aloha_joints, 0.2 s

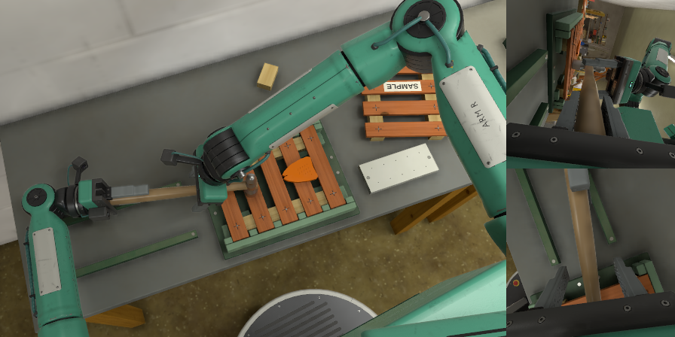R joints 92 10 -117 100 -103 43 25, 521 100 87, 12 35 -93, 94 -33 0, 64. L joints 31 29 -28 64 128 -101 -5, 562 198 95, -35 -94 1, 2 1 100, 32. Torso joints 721. Base. Camera 198 132 1060, 30 -16 -94, -45 -89 0
[0.538, 0.512, -0.489, 1.123, 2.226, -1.766, -0.084, 0.29, 1.613, 0.182, -2.041, 1.742, -1.793, 0.751, 0.436, 0.58, 0.721, 0.000, 0.000, 0.000]

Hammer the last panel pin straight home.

[0.537, 0.512, -0.485, 1.130, 2.236, -1.767, -0.075, 0.20, 1.653, 0.192, -2.046, 1.772, -1.766, 0.748, 0.442, 0.58, 0.717, 0.000, 0.000, 0.000]
